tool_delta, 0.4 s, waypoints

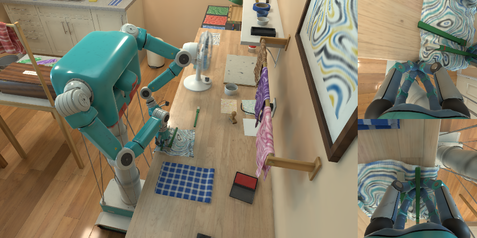R -94 1074 932, 0 100 0, -54 0 84, 10, tips 0 -10 123, 13 0 123, 0 13 123, -11 0 123. L -109 1083 1098, 41 82 -40, 58 -57 -58, 0, tips 0 7 122, 7 0 121, 0 -5 120, -6 0 121. Base. Camera 2011, 0 69 73, 100 1 0

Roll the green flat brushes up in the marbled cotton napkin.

R499503502500500500490t500512493i482501490m500486493r514501493 L500500500t500491495i488500493m500510494r511500494 B500500500
